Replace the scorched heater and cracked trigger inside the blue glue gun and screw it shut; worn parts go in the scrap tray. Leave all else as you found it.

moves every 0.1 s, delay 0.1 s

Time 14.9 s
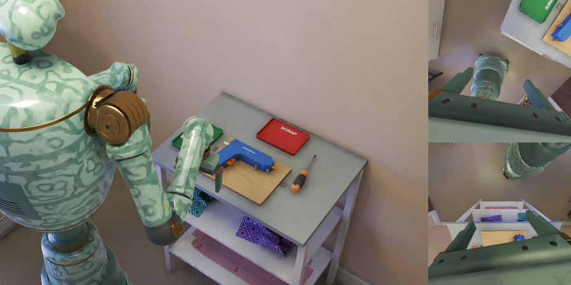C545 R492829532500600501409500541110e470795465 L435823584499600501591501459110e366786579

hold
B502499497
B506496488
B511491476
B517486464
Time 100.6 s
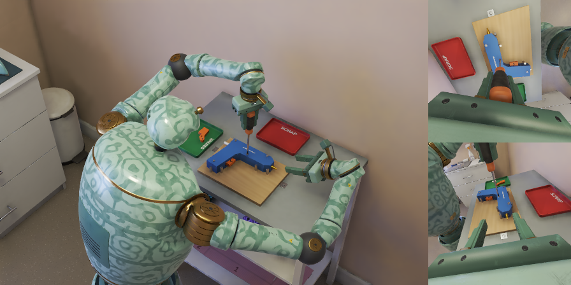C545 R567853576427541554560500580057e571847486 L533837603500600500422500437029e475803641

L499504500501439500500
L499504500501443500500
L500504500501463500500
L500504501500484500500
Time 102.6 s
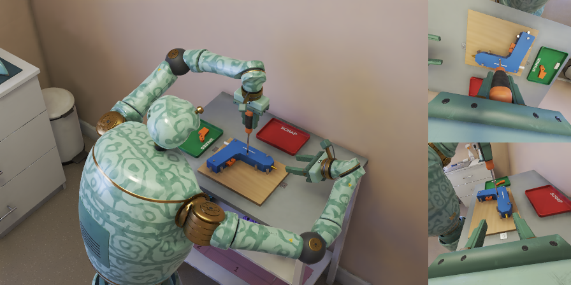C545 R568853576427541554560500580057e571847486 L534835602499600500433499574029e473794638

L500499499500560499500
L499499499500560500500
L499499498500560500500
L498499498499560500500
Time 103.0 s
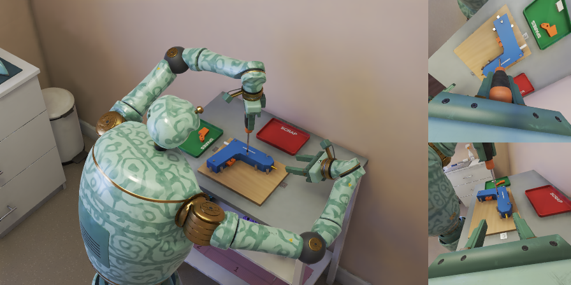C545 R568853576427541554560500580057e571847486 L534835602500600501513499599029e472792638

L498499499499560500500
L498499499500560500500
L498500499500560500500
L498499499500560500500
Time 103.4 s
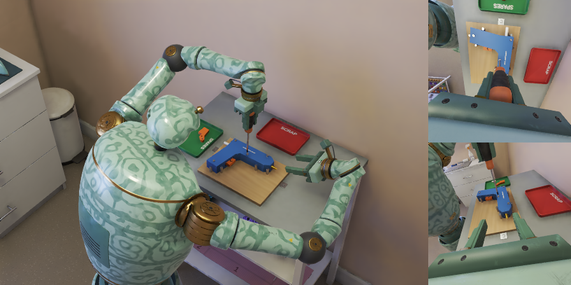C545 R568853576427541554560500580057e571847486 L533835601500600501584500554029e471790637

L498500500499560500500
L498502500499555500500
L498505500500535500500
L499507500500510500500
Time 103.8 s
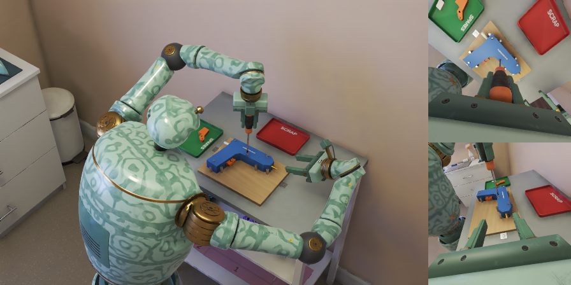C545 R568853576427541554560500580057e571847486 L533836601500600500599500485029e470789637

L499506500500479500500
L500504500501454501500e505508501
L501504500501442501500
L501504501501439501500
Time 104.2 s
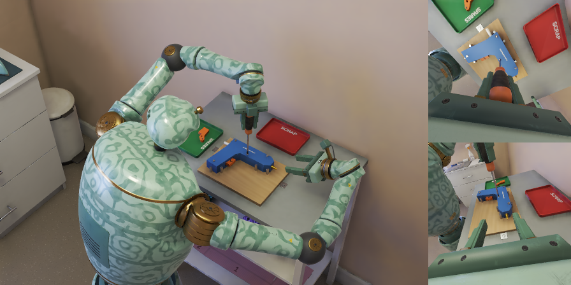C545 R567854576427541554560500580057e571847486 L533837601500600500594500535029e471791638

L501504501500439501500
L501504501501439501500
L500504501501439501500
L500504501501438501500
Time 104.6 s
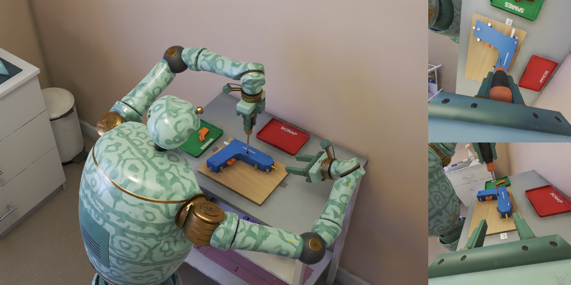C545 R567853576427541554560500580057e571847486 L534837601500600500534500594029e472792638

L500504502500438501500
L500504502500439501500e504511504
L499504502500439501500e503512504
L499504502500439501500e503512504
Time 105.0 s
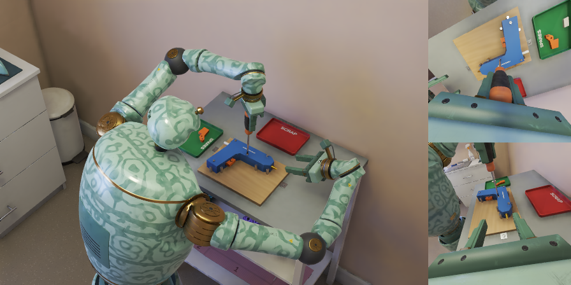C545 R567854576427541554560500580057e571848486 L534837602500600500450500587029e473795639

L499504501500439500500
L498504501501439500500
L499504501500439501500
L499504501500438501500
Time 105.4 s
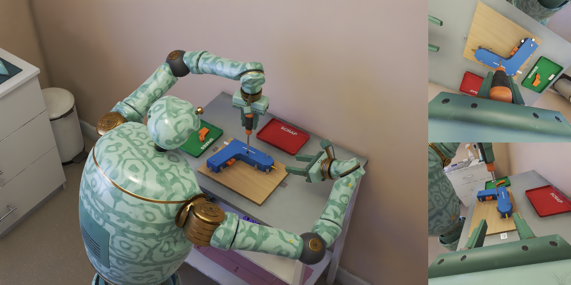C545 R567853576427541554560500580057e571848486 L533837603500600500402500519029e473799640

L498504501500438500500
L498504500501439500500
L499504500500439500500e505515502
L499504500500439501500e505517502
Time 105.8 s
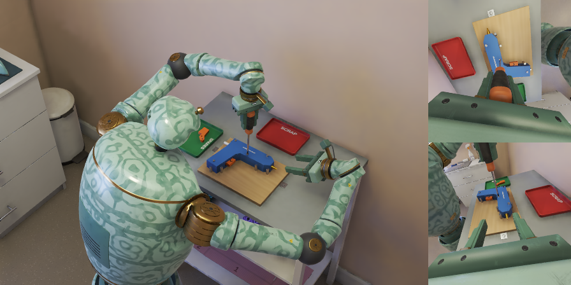C545 R567853576427541554560500580057e571847486 L533837603500600500422500437029e475802641

L499504500500439500500e505517502
L499504500500443500500
L500504500500462500500
hold
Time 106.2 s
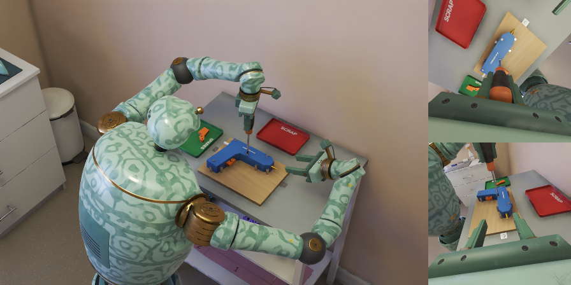C545 R567853576427541554560500580057e571847486 L532837602499600500484500401029e476807641

L500504501501496500500
hold
L500503501
L500499501
L500494501501503500500
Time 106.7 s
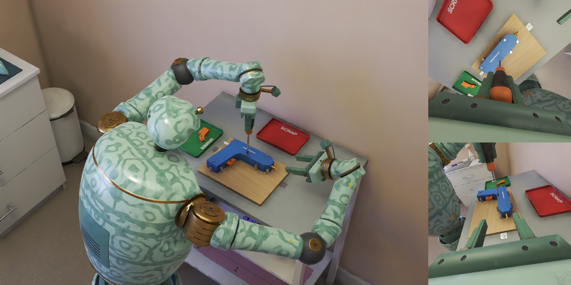C545 R567853576427541554560500580057e571847486 L532837602499600500487499401029e476807641

L500493501501523499500
L500495500501546499500
L500499500500557500500
L501500501500559500500
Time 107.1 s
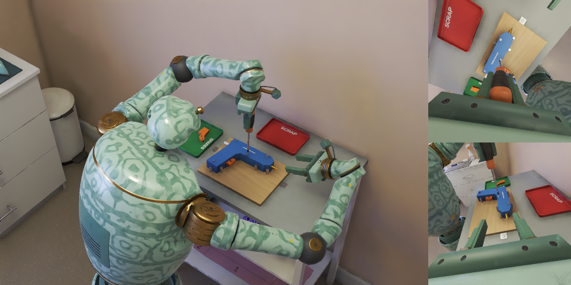C545 R567853576427541554560500580057e571847486 L532835603500600501446500416029e475802640

L501499500500560500500
L501499499500560500500
L501499499499560499500
L501499499499560499500
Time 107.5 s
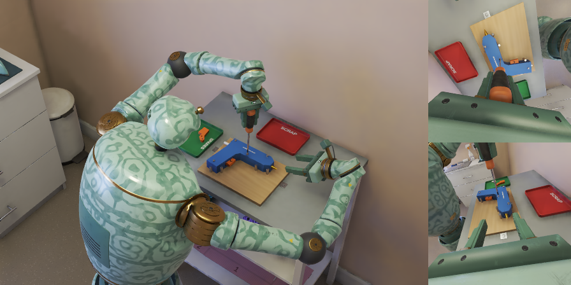C545 R567853576427541554560500580057e571847486 L533835603499600501401499486029e473798640

L500499499500560500500e498494498
L500499498500559500500
L500499498500559500500
L500499498500560500500
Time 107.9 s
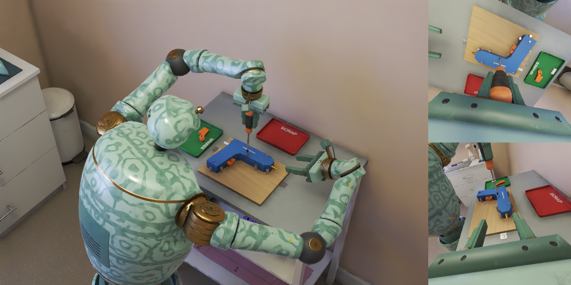C545 R568853576427541554560500580057e571847486 L534835602500600500425500566029e473795639

L500499498500560500500
L499499498499560499500
L498499499499560499500
L498499499500560500500
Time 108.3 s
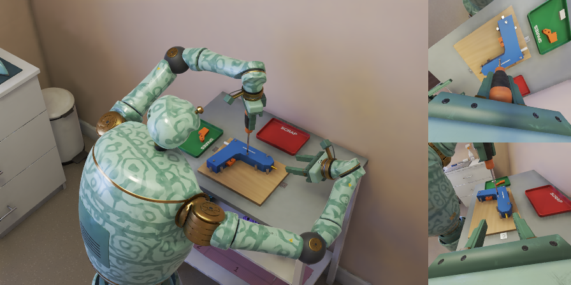C545 R568853576427541554560500580057e571847486 L534835602500600500502500600029e471792638

L498499498500560500500
L499499498500560500500
L498499500500559500500
L498500500499560500500e499500501
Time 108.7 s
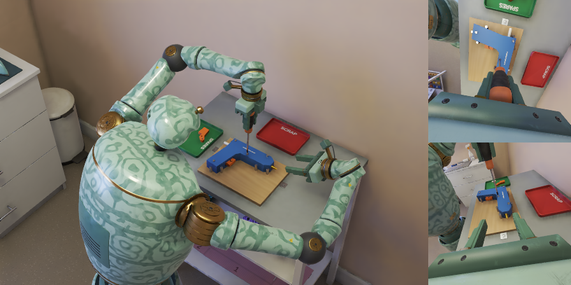C545 R568853576427541554560500580057e571847486 L533835601500600501578500563029e470789637

L498501500499560500500
L498503500500556500500
L498505500500536500500
L498506499500510500500
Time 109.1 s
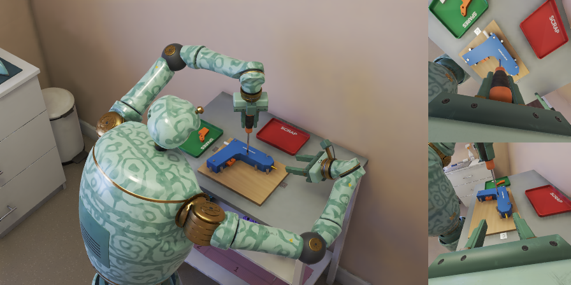C545 R568853576427541554560500580057e571847486 L533836602500600500599500487029e470789638

L500506500501478501500
L501504500501454501500
L501504501501442501500
L501504501501439501500
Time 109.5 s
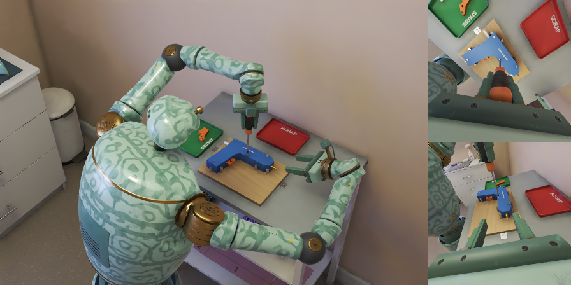C545 R567853576427541554560500580057e571847486 L533836601500600500597500525029e471790638

L500504501501438501500
L500504501501438501500
L500504501501439501500e505510502
L500504502500439501500
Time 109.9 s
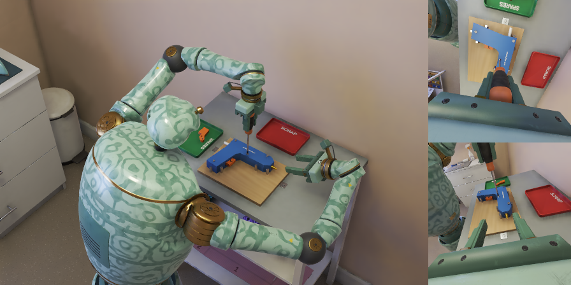C545 R567853576427541554560500580057e571847486 L533836602500600500543500590029e472792638

L500504502500439501500
L500504502500439501500
L499504501501439501500
L499504501501438501500
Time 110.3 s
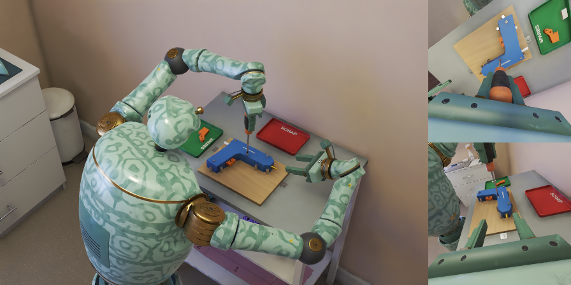C545 R567853576427541554560500580057e571847486 L534836602500600500460500592029e473795639

L499504502500438500500
L499504502500439500500
L499504501500439501500e504513503
L499504501501443501500e505513502
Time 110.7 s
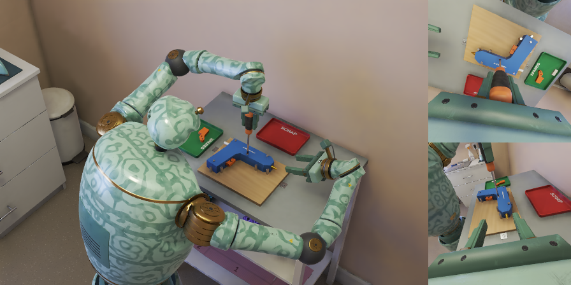C545 R567853576427541554560500580057e571847486 L533836603500600500404500529029e473798640

L499504500501463501500
L499504500500484500500
hold
hold
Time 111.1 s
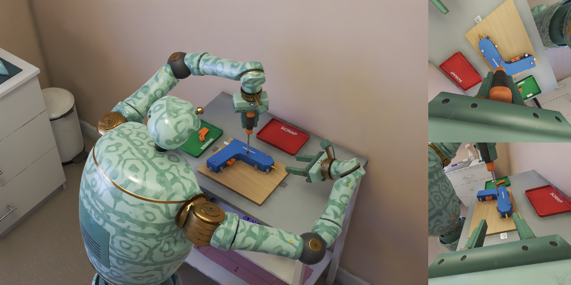C545 R567853576427541554560500580057e571848486 L533836603500600500401500485029e474800641

L500500500
L500496500
L500492500
L500489499500504500500
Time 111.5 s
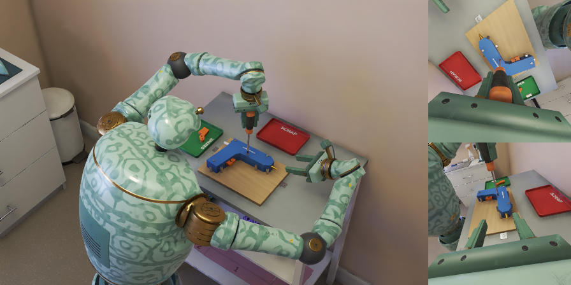C545 R568854576427541554560500580057e571848486 L533836603500600500401500485029e474799640

L500491499500524500500
L500493500500546500500
L498494502500557499500
L496493505500559499500
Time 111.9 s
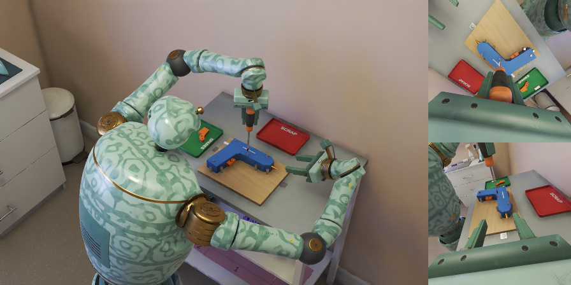C545 R568853576427541554560500580057e571848486 L533833603499600500404499528029e472795639

L494493509500559499500
L492494511500559500500
L490495513500559500500
L489497515500559500500
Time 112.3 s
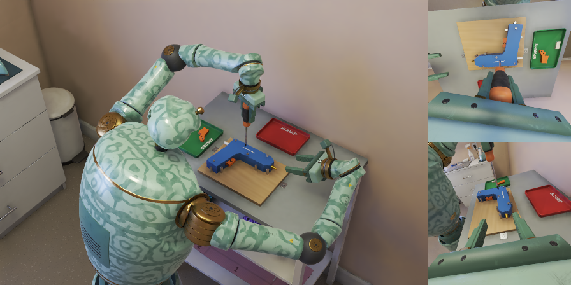C545 R568853576427541554560500580057e571848486 L531830607500600501458499591029e467790641

L488498517500559500500
L487499517500559500500
L488500516500559500500
L489501515500560500500
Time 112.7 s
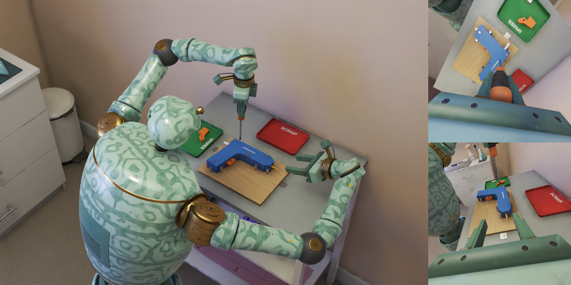C545 R568853576427541554560500580057e571848486 L526830614500600501541499591029e460788644

L492502513500560500500
L493502510500559500500
L496502506500559500500
L497502503500556501500
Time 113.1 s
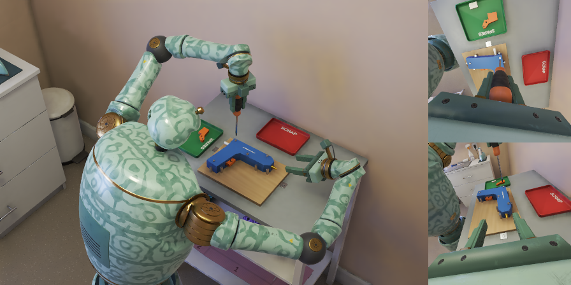C545 R568853576427541554560500580057e571848486 L523831619500600500596499528029e456787647

L499501501500536501500
L500500500500514500500
hold
hold
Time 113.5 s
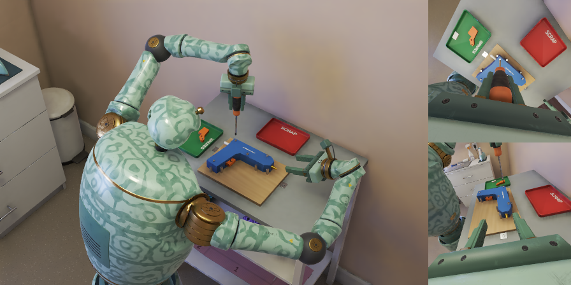C545 R568853576427541554560500580057e571848486 L523832620500600501599500486029e456787646

L499507498500501500500
L499515498500503500500
L499517499
L499513500500497500500
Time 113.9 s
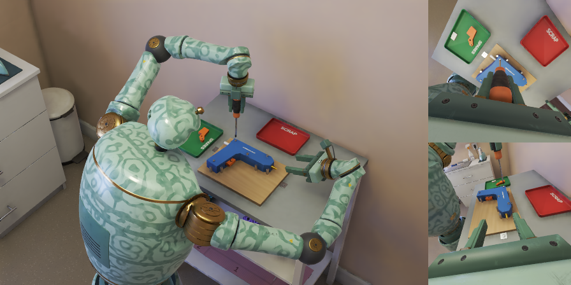C545 R568854576427541554560500580057e571848486 L523836619500600501599501483029e456789648

L500507499500476500500
L501508500500453500500e505511504
L502508500499440501500
L502507501499438500500
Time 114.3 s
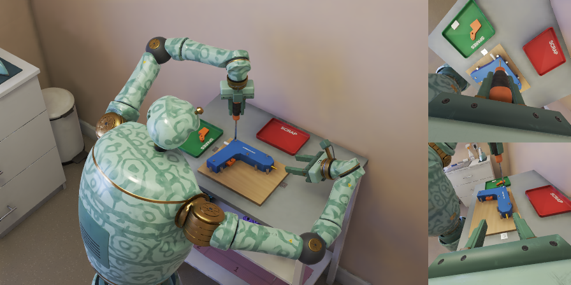C545 R567853576427541554560500580057e571847486 L523836619500600501596500526029e457791648

L502507501500438500500
L502507502500438500500
L502507502500438499500
L501507502500438499500
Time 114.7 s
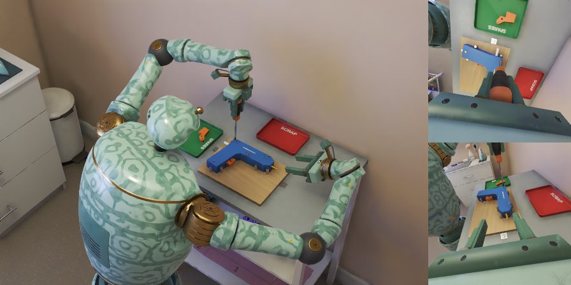C545 R567853576427541554560500580057e571847486 L523836619499600500540500591029e459793649

L501507503500438499500
L501507503501438500500
L501507503501437500500
L500507503501438500500
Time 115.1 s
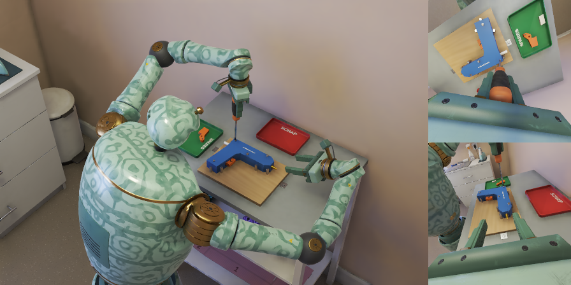C545 R567853576427541554560500580057e571847486 L524836620499600500455500589029e459796650

L499507504501438500500e502516506
L499507503501438500500
L499507503502437500500
L499507502502438500500
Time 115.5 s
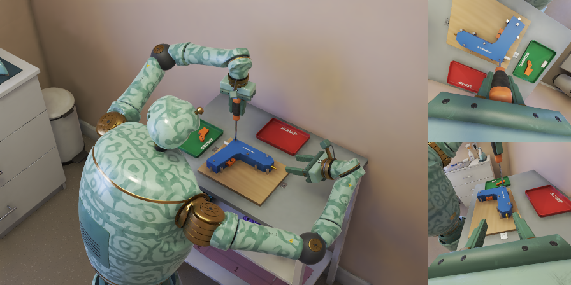C545 R567853576427541554560500580057e571847486 L523836620500600499402500521029e460800651

L499507502501438501500
L499507502501438501500
L498507502502438501500
L498507501502438501500
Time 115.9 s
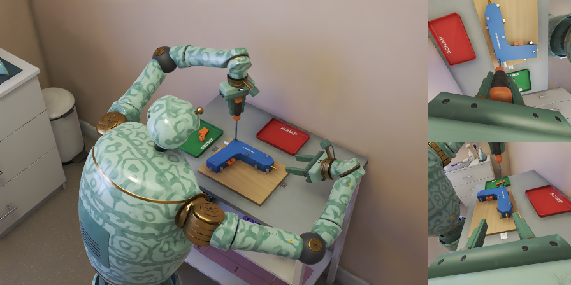C545 R567853576427541554560500580057e571847486 L523836620500600499422499438029e461804652

L499507501502437501500
L500504499501441500500
L500504500501462500500
hold
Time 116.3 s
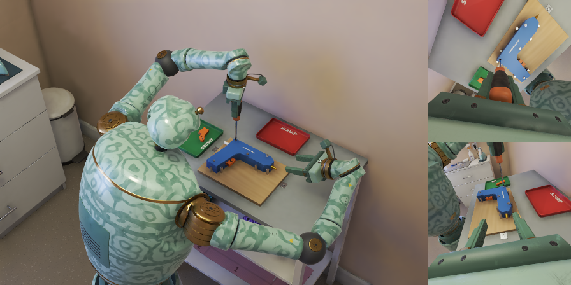C545 R567853576427541554560500580057e571847486 L522837620499600500494500400029e463808652

hold
hold
L500499501
L500494501501503499500
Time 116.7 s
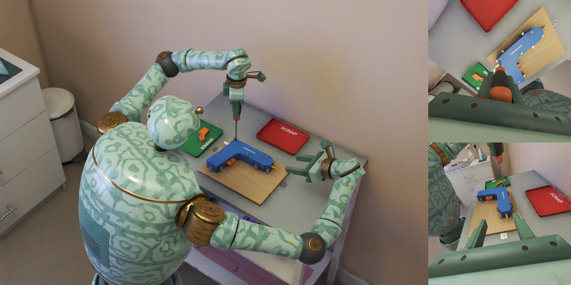C545 R567853576427541554560500580057e571847486 L522837620499600499499499400029e463808653

L500493502501523499500
L500495502501546499500e496490499
L500498501500557500500e497492499
L501499501500559500500
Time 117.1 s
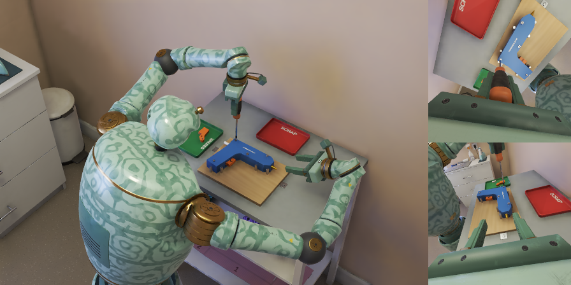C545 R567853576427541554560500580057e571847486 L522835621500600500447500415029e461804652

L501500501500560500500
L501499500500560499500
L502499500500559499500
L502499499500559500500
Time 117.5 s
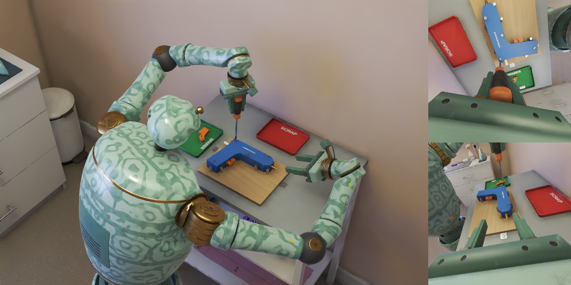C545 R567853576427541554560500580057e571847486 L523836621500600500401500485029e460800651

L502499499500560500500
L501499498500560499500
L500499498500560499500
L500500498500560500500
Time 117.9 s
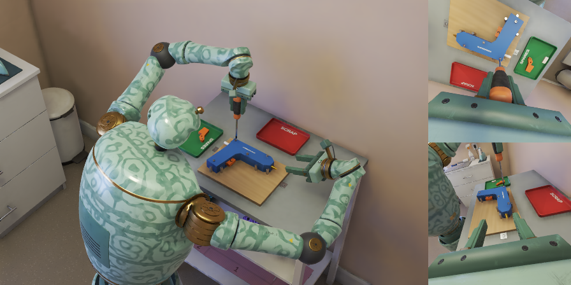C545 R567853576427541554560500580057e571847486 L524836621500600500424500565029e459796650

L501499498500560500500
L500499498500560500500
L499499498500560500500
L499500497499559500500
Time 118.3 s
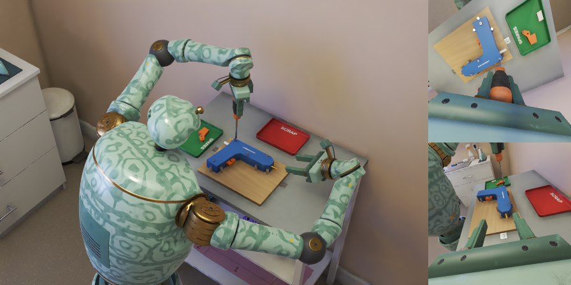C545 R567853576427541554560500580057e571847486 L524836620500600501501499600029e459793649

L499499497499559500500
L498499498500560500500
L498499498500560499500
L497499499500560500500
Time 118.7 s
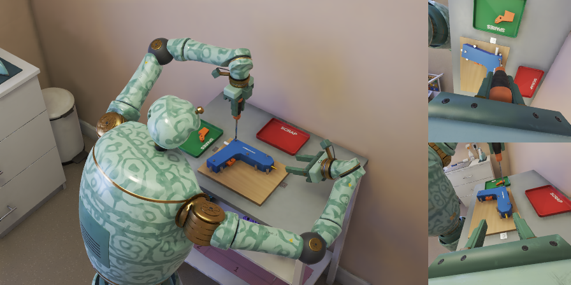C545 R568853576427541554560500580057e571847486 L524836619500600501577500564029e458790648

L497500499500560500500
L498502499500556500500
L498506500499536500500
L499507500499510500500
